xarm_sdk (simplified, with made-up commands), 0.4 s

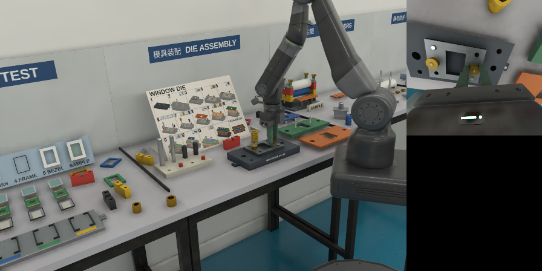R 410 -130 59, 0 0 -100, -35 -94 0, 23. Base. Camera 127 1200 600, 38 -86 -35, -92 -38 -7
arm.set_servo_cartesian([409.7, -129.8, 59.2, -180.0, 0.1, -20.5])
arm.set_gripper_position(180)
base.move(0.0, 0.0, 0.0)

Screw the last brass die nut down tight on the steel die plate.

arm.set_servo_cartesian([410.0, -129.7, 59.7, -179.8, 0.1, -20.9])
arm.set_gripper_position(265)
base.move(0.1, 0.0, 0.0)
